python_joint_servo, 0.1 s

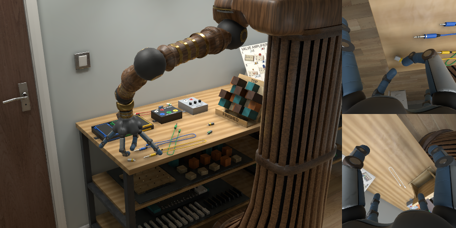R joints 100 83 -89 133 86 -96 -57, 411 -496 283, 0 0 -100, 0 100 0, 195, tips 0 -110 179, 109 0 179, 0 109 179, -109 0 179. L joints 106 89 -126 118 73 -60 144, 322 602 43, -3 -3 -100, 61 -79 0, 27, tips 0 24 163, 146 0 158, 0 -23 163, -146 0 158. Torso joints 405. Base. Camera -1158 1356 938, 77 -51 -39, -55 -83 -1
right.servo_j([1.747, 1.440, -1.546, 2.329, 1.493, -1.679, -0.994])
right.gripper.move(0.195)
right.move_thumb(0.000, -0.110, 0.179)
right.move_index(0.109, 0.000, 0.179)
right.move_middle(0.000, 0.109, 0.179)
right.move_ring(-0.109, 0.000, 0.179)
left.servo_j([1.853, 1.556, -2.205, 2.062, 1.266, -1.050, 2.515])
left.gripper.move(0.027)
left.move_thumb(0.000, 0.024, 0.163)
left.move_index(0.146, 0.000, 0.158)
left.move_middle(0.000, -0.023, 0.163)
left.move_ring(-0.146, 0.000, 0.158)
torso.move(0.405)
base.move(0.000, 0.000, 0.000)

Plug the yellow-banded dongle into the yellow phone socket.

left.servo_j([1.854, 1.527, -2.215, 2.035, 1.248, -1.049, 2.549])
